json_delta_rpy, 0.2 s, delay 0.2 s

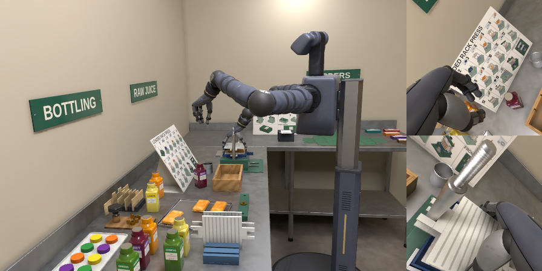R 510 -95 936, -10 -5 -99, 96 25 -11, 96, tips 15 -19 120, 21 112 120, 4 100 125, -13 109 121, -28 109 99. L 498 320 1168, 1 0 -100, -97 26 -1, 20, tips 15 -29 125, 24 -64 126, 6 -64 125, -10 -41 66, -21 -39 59. Base. Camera -156 1631 1414, 44 -87 -21, -90 -44 -5

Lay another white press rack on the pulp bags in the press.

{"right": {"position": {"x": 0.1, "y": -0.3, "z": 7.7}, "grip": 0.99, "thumb": {"thumb_x": -1.1, "thumb_y": -0.1, "thumb_z": -0.5}, "middle": {"middle_x": -0.2, "middle_y": 1.1, "middle_z": -0.1}}}
